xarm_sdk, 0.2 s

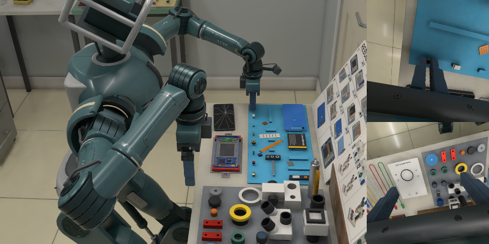R 270 -306 327, 0 0 -100, -1 100 0, 110. L 402 389 25, 1 0 -100, 0 -100 0, 8. Base. Camera 397 -1193 1061, -13 81 -57, 99 11 -6
right.set_servo_cartesian([270.2, -305.8, 326.8, 179.8, -0.2, -179.5])
right.set_gripper_position(850)
left.set_servo_cartesian([401.6, 389.4, 24.9, 179.9, -0.5, 0.3])
left.set_gripper_position(66)
base.move(0.0, 0.0, 0.0)

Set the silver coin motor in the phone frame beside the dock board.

right.set_servo_cartesian([270.4, -305.8, 326.8, 179.8, -0.2, -179.5])
left.set_servo_cartesian([401.6, 389.4, 27.4, 179.9, -0.5, 0.3])
left.set_gripper_position(51)
base.move(-0.2, 0.2, 0.0)
